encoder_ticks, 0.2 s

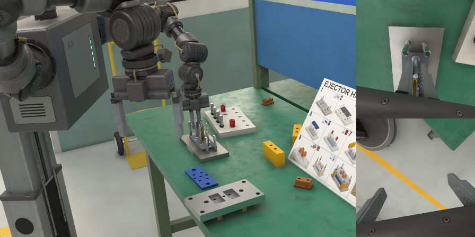R joints 149 51 -136 123 -76 30 -111, 411 -389 1221, 0 0 -100, 99 -13 0, 110. L joints 86 65 -120 119 -61 -17 66, 365 423 896, 0 0 -100, 96 29 0, 11. Torso joints 838. Base. Camera 646 -1220 1568, -19 91 -36, 98 16 -11
3745,2633,504,3448,1185,2393,781,110,3031,2790,683,3399,1357,1857,2800,11,838,0,0,2048

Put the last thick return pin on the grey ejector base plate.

3745,2633,504,3448,1185,2393,780,110,3031,2789,683,3398,1357,1858,2801,22,838,0,0,2048
